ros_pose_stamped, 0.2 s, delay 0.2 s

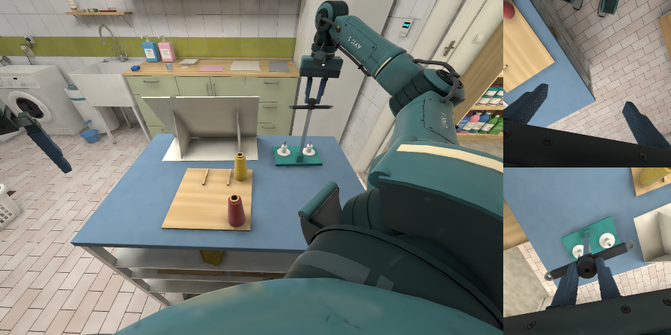R 378 -613 279, 0 0 -100, 80 60 0, 26. L 460 69 318, 0 0 -100, 0 100 0, 110. Base. Head -44 42. Camera 90 -58 509, 54 -52 -67, -69 -72 0
right_pose: {position: {x: 0.3779, y: -0.6135, z: 0.2788}, orientation: {x: 0.448, y: 0.894, z: 0.000, w: 0.001}}
right_gripper: {position: 0.0261}
left_pose: {position: {x: 0.4597, y: 0.0690, z: 0.3179}, orientation: {x: -0.001, y: 1.000, z: 0.000, w: 0.000}}
left_gripper: {position: 0.1100}
base: {forward: 0.0000, left: 0.0000, turn_left: 0.000}
head: {pan: -0.766, tilt: 0.731}

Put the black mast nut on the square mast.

right_pose: {position: {x: 0.3779, y: -0.6135, z: 0.2738}, orientation: {x: 0.448, y: 0.894, z: 0.000, w: 0.001}}
right_gripper: {position: 0.0000}
left_pose: {position: {x: 0.4597, y: 0.0690, z: 0.3179}, orientation: {x: 0.000, y: 1.000, z: 0.000, w: 0.000}}
base: {forward: 0.0001, left: 0.0000, turn_left: 0.000}
